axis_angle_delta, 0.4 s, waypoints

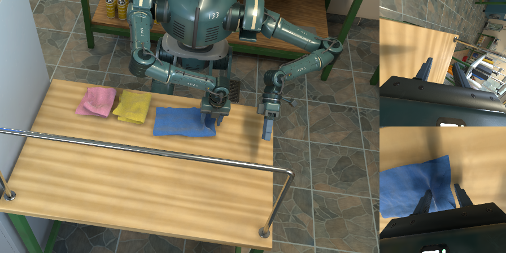R 361 103 819, 0 -8 -100, -8 99 -8, 55. L 509 300 957, 76 -1 -65, 65 -1 76, 49. Base. Camera 1479 34 2210, -61 -1 -79, -10 99 7

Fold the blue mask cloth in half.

right position: 0.0 0.0 -0.4
left position: 0.0 0.0 -0.1
base: 0.1 0.1 0.0
